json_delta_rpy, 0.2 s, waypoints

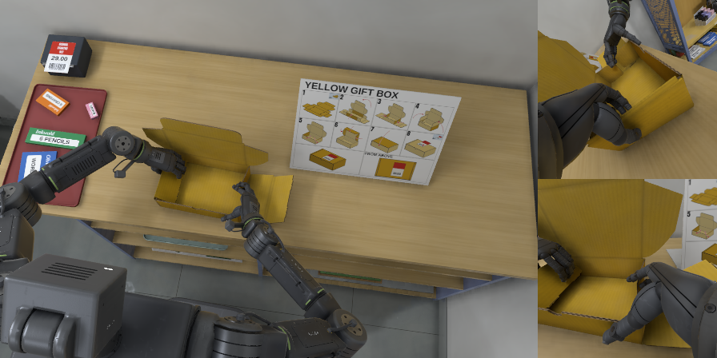R 453 -94 62, 15 69 -71, 98 -18 4, 81, tips 13 -14 102, 17 85 106, 9 93 103, -13 90 101, -24 84 88. L 510 99 47, 0 -7 -100, -4 100 -7, 34, tips 13 -17 104, 18 -64 105, 4 -65 105, -11 -64 102, -23 -63 92. Base. Camera 76 -266 1303, 35 6 -93, 18 -98 0

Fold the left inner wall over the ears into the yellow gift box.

{"right": {"position": {"x": 0.6, "y": -0.1, "z": -3.4}, "rotation": {"roll": 0.2, "pitch": 0.7, "yaw": -0.1}, "thumb": {"thumb_x": -0.5, "thumb_y": 0.5, "thumb_z": 0.1}, "index": {"index_x": -0.1, "index_y": 1.1, "index_z": 0.1}, "middle": {"middle_x": -5.0, "middle_y": 0.8, "middle_z": -0.1}, "ring": {"ring_x": 2.1, "ring_y": -4.5, "ring_z": 1.1}, "little": {"little_x": 0.1, "little_y": 0.7, "little_z": -0.3}}, "left": {"position": {"x": 0.3, "y": 4.2, "z": -2.7}, "rotation": {"roll": 1.5, "pitch": 0.3, "yaw": 1.5}, "grip": 0.25, "thumb": {"thumb_x": 0.0, "thumb_y": -10.0, "thumb_z": -1.0}, "index": {"index_x": 0.0, "index_y": 7.0, "index_z": 0.0}, "middle": {"middle_x": 0.0, "middle_y": 4.0, "middle_z": 0.0}, "ring": {"ring_x": 1.0, "ring_y": 4.0, "ring_z": -1.0}, "little": {"little_x": 0.0, "little_y": 2.0, "little_z": 0.0}}, "base": {"forward": 0.1, "left": 0.0, "turn_left": 0.0}}
